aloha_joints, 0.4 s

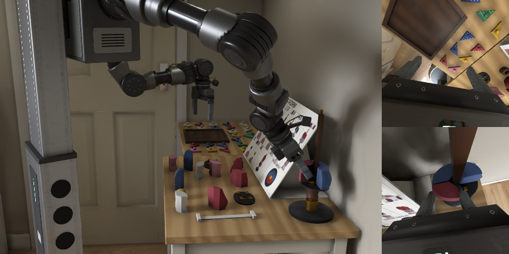R joints 48 70 -91 100 -18 -45 124, 479 -540 124, 52 -28 -80, -48 -88 0, 54. L joints 28 -7 -13 77 1 -106 14, 571 134 142, 0 0 -100, 0 -100 0, 110. Torso joints 885. Base. Camera -397 -1294 556, 52 81 -26, 85 -53 1
[0.491, -0.117, -0.219, 1.348, 0.012, -1.851, 0.236, 1.00, 0.831, 1.228, -1.597, 1.749, -0.319, -0.787, 2.156, 0.49, 0.885, 0.000, 0.000, 0.000]

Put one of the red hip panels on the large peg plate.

[0.491, -0.117, -0.219, 1.348, 0.012, -1.851, 0.236, 1.00, 0.830, 1.227, -1.597, 1.748, -0.318, -0.787, 2.156, 0.58, 0.885, 0.000, 0.000, 0.000]
